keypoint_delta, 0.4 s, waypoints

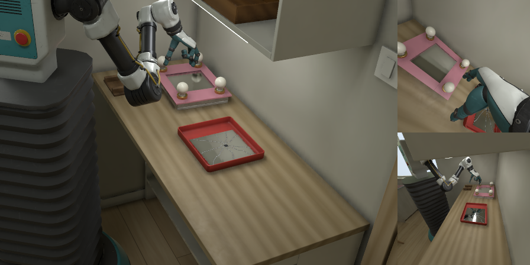R -23 832 1718, -15 98 -8, 88 17 44, 93, tips 15 -8 124, 24 101 126, 6 101 125, -10 40 66, -21 39 59. Base. Camera 1033, 3 55 83, 100 -6 0

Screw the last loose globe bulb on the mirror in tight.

done
